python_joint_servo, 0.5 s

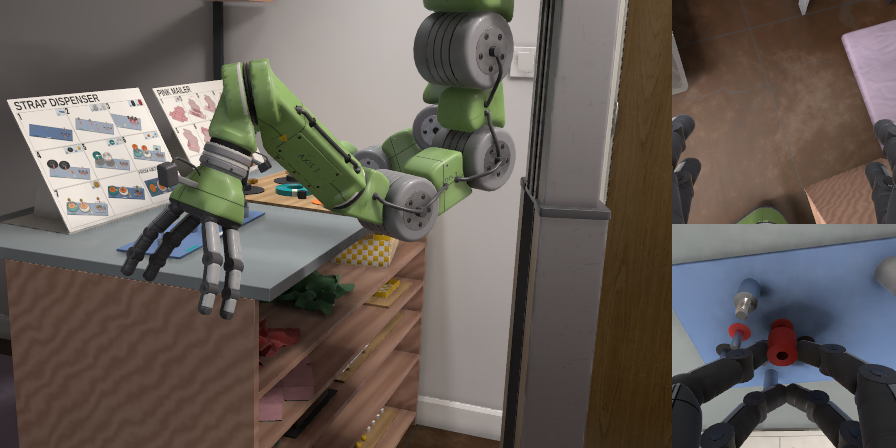R joints 14 5 38 79 133 128 48, 586 -324 47, 33 -10 -94, 30 95 0, 15, tips 19 -16 146, 18 15 146, -18 6 146, -18 -4 146. L joints 45 -13 70 73 131 134 -128, 425 541 133, 30 30 -91, 82 -57 8, 126, tips 18 74 147, 18 -74 147, -18 -74 147, -18 74 147. Torso joints 669. Base. Camera 144 1447 449, 9 -97 -24, -99 -10 3
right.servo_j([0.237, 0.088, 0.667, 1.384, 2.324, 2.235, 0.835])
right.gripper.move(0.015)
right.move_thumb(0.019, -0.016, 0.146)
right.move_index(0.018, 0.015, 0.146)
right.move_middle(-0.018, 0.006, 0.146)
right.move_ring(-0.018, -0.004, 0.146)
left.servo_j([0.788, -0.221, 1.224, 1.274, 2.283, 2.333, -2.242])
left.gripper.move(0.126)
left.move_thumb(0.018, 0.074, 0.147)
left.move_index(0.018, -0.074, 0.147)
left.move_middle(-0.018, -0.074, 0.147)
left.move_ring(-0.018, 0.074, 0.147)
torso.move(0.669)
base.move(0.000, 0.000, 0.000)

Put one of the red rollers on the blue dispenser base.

right.servo_j([0.238, 0.086, 0.636, 1.389, 2.354, 2.188, 0.864])
right.gripper.move(0.000)
right.move_thumb(0.019, -0.005, 0.142)
right.move_index(0.018, -0.002, 0.139)
right.move_middle(-0.018, -0.010, 0.138)
right.move_ring(-0.018, 0.013, 0.138)
